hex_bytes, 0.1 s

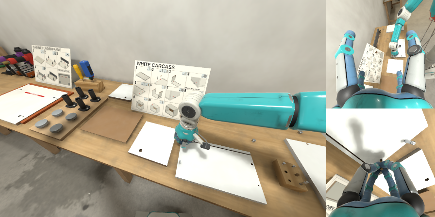R 89 425 250, 0 100 0, -97 0 24, 3, tips 0 -6 123, 8 0 123, 0 10 123, -8 0 123. L -179 -122 295, 88 47 6, 25 -36 -90, 126, tips 0 73 123, 73 0 123, 0 -73 123, -73 0 123. Base. Head 2 42. Camera 480, 0 67 74, 100 0 0

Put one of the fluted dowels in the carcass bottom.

7FB802821800800800FFF800800800800800800800800800800800800800800800800800800000800800800800800800800800800800800800800800800800800
